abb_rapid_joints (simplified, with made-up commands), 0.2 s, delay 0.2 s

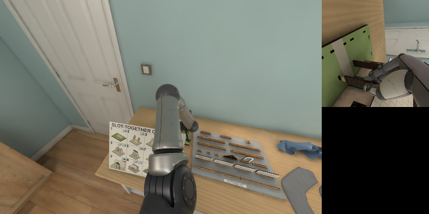R joints -39 118 100 104 -61 69 -18, 107 -604 86, 2 -57 -82, 100 1 2, 0, tips 13 32 104, 20 43 106, 5 43 105, -8 35 47. Torso joints 830. Base. Head -75 40. Camera 72 -85 713, 20 -74 -64, -96 -27 0
MoveAbsJ [-39.1,117.7,100.0,104.1,-61.4,69.0,-18.2], v10, fine, tool0;
g_MoveTo 0.0;
Set_thumb [12.6,31.5,104.3];
Set_index [19.8,43.3,105.6];
Set_middle [4.7,43.4,105.3];
Set_ring [-8.4,35.5,47.4];
Set_torso [830.3];
Set_base [0.0,0.0,0.0];
Set_head [-74.5,40.0];

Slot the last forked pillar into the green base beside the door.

MoveAbsJ [-40.8,117.3,101.2,104.0,-60.7,69.6,-18.4], v40, fine, tool0;
g_MoveTo 0.6;
Set_thumb [13.9,45.2,99.3];
Set_index [17.9,35.7,102.6];
Set_middle [4.4,37.0,102.1];
Set_ring [-8.4,35.6,47.4];
Set_base [0.2,0.0,0.0];
Set_head [-74.4,40.0];
